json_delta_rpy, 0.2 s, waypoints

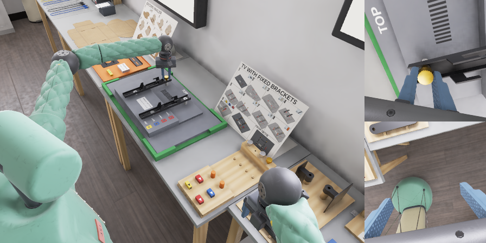R 519 -293 290, 0 0 -100, 0 -100 0, 110. L 805 710 91, 0 0 -100, -89 46 0, 23. Camera 161 -462 1019, 39 61 -69, 84 -54 0

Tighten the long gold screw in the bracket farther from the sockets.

{"right": {"rotation": {"roll": 0.1, "pitch": -0.1, "yaw": 0.0}}, "left": {"position": {"x": -1.1, "y": 0.0, "z": -0.2}, "rotation": {"roll": -0.1, "pitch": 0.1, "yaw": -5.5}, "grip": 0.13}}
